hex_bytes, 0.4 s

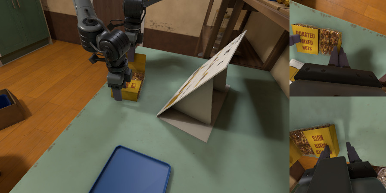R -62 385 495, 4 97 23, -15 24 -96, 54. L -34 329 676, 0 100 0, 16 0 99, 7. Base. Camera 432, 5 63 78, 100 -8 0

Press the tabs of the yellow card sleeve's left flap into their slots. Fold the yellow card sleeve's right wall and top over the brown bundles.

8008008008008008006C67FF8097F78157F77EA811800800800
